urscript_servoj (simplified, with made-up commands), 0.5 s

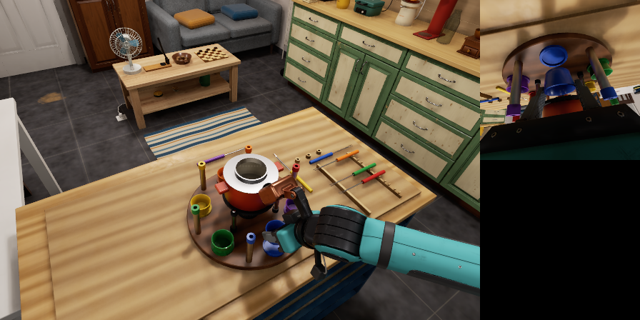R joints -29 -25 127 -26 45 42, 499 161 111, 65 0 -76, 1 100 0, 57. Camera 223 486 726, 59 -43 -68, -57 -82 3
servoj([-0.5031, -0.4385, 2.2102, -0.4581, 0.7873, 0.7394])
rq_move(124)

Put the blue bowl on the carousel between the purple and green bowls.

servoj([-0.4958, -0.4336, 2.2645, -0.4810, 0.7323, 0.7685])
rq_move(146)
